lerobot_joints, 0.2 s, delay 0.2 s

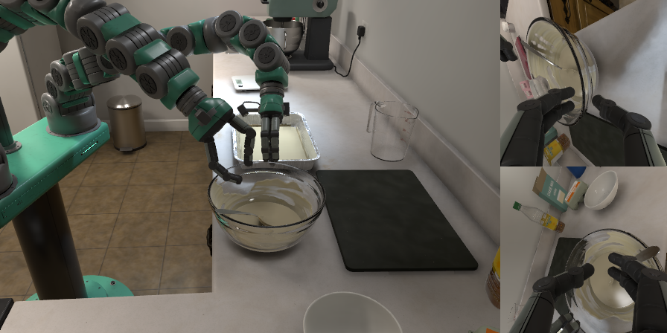R joints 21 7 -19 21 49 7 128, 829 -272 197, 78 -16 -60, -59 -49 -64, 21, tips 0 6 137, 12 44 147, -12 44 147. L joints -26 23 12 1 32 30 -77, 839 -112 121, 17 -65 -74, -4 74 -67, 25, tips 0 21 146, 12 -21 146, -12 -21 146. Camera 996 -954 597, -21 84 -51, 97 25 2
{"right_j1.pos": 21.5, "right_j2.pos": 7.4, "right_j3.pos": -18.9, "right_j4.pos": 20.7, "right_j5.pos": 48.7, "right_j6.pos": 7.0, "right_j7.pos": 128.3, "right_grip.pos": 17, "right_thumb_x.pos": 0.0, "right_thumb_y.pos": 6.0, "right_thumb_z.pos": 136.6, "right_index_x.pos": 11.5, "right_index_y.pos": 44.2, "right_index_z.pos": 146.7, "right_middle_x.pos": -11.5, "right_middle_y.pos": 44.2, "right_middle_z.pos": 146.7, "left_j1.pos": -26.2, "left_j2.pos": 22.7, "left_j3.pos": 11.7, "left_j4.pos": 1.5, "left_j5.pos": 31.5, "left_j6.pos": 29.9, "left_j7.pos": -76.9, "left_grip.pos": 20, "left_thumb_x.pos": 0.0, "left_thumb_y.pos": 21.1, "left_thumb_z.pos": 145.7, "left_index_x.pos": 11.5, "left_index_y.pos": -20.8, "left_index_z.pos": 146.5, "left_middle_x.pos": -11.5, "left_middle_y.pos": -20.8, "left_middle_z.pos": 146.5}

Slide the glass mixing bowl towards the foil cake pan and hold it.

{"right_j1.pos": 21.5, "right_j2.pos": 7.4, "right_j3.pos": -18.9, "right_j4.pos": 20.7, "right_j5.pos": 48.7, "right_j6.pos": 7.1, "right_j7.pos": 128.3, "right_grip.pos": 17, "right_thumb_x.pos": 0.0, "right_thumb_y.pos": 6.3, "right_thumb_z.pos": 136.4, "right_index_x.pos": 11.5, "right_index_y.pos": 44.0, "right_index_z.pos": 146.8, "right_middle_x.pos": -11.5, "right_middle_y.pos": 44.0, "right_middle_z.pos": 146.8, "left_j1.pos": -26.8, "left_j2.pos": 22.7, "left_j3.pos": 11.7, "left_j4.pos": 2.5, "left_j5.pos": 31.4, "left_j6.pos": 28.5, "left_j7.pos": -78.7, "left_grip.pos": 20, "left_thumb_x.pos": 0.0, "left_thumb_y.pos": 21.0, "left_thumb_z.pos": 145.5, "left_index_x.pos": 11.5, "left_index_y.pos": -20.6, "left_index_z.pos": 146.5, "left_middle_x.pos": -11.5, "left_middle_y.pos": -20.6, "left_middle_z.pos": 146.5}
